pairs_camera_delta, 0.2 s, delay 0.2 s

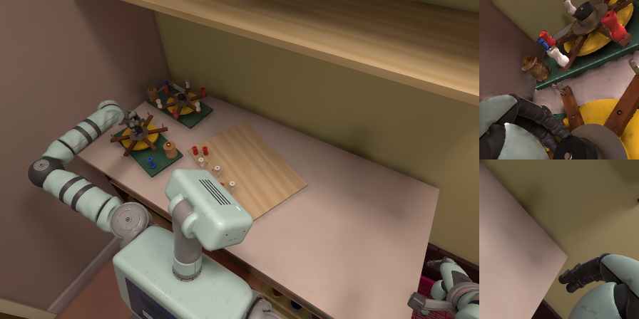R 375 253 533, 2 61 79, 53 -68 51, 81, tips 13 -10 103, 18 89 104, 3 90 105. L -446 -135 1167, 3 62 79, 1 79 -62, 28, tips 14 -17 104, 21 -59 105, 5 -58 105. Base. Camera 919, -3 -61 -79

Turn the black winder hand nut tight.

R: position x=+0 y=+0 z=+0 rotation rx=+0.1 ry=-0.1 rz=+0.1 | L: position x=+1 y=+0 z=+0 rotation rx=+0.3 ry=+8.3 rz=+10.7 grip=-15 thumb thumb_x=+1 thumb_y=-27 thumb_z=-8 index index_x=-2 index_y=+13 index_z=-4 middle middle_x=+0 middle_y=+10 middle_z=-3 | base forward=+0 left=+0 turn_left=+0.0
